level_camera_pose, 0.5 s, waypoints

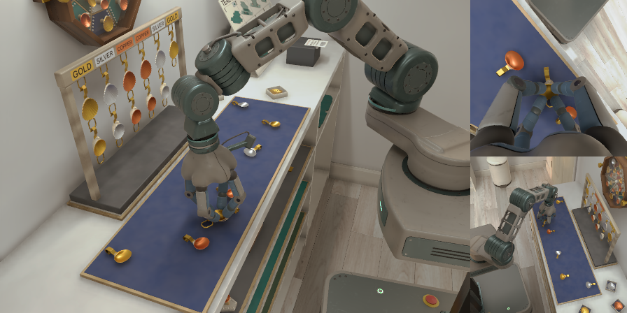R -50 593 659, 11 99 -5, -33 -1 -95, 18, tips 0 -19 154, 19 0 156, 0 18 155, -18 0 156. Base. Camera 631, -1 57 82, 100 2 0
R487648415511599495467499405018t500500500i500500500m500500500r500500500 B500500500

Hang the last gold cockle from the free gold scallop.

R486638424501600500441500419001t500502500i493500496m500494497r507500496
